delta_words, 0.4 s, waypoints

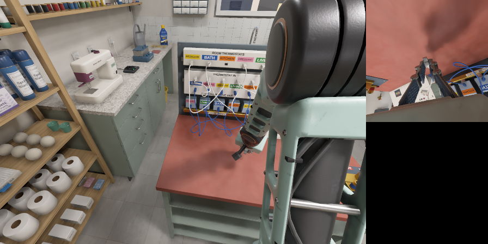R 295 553 469, 28 85 45, -84 -1 55, 13. Base. Camera 636, 0 64 77, 100 0 0

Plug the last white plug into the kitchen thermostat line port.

R right 35 down 11 near 38 tipnear 7 cw 19 tipleft 5 close 13
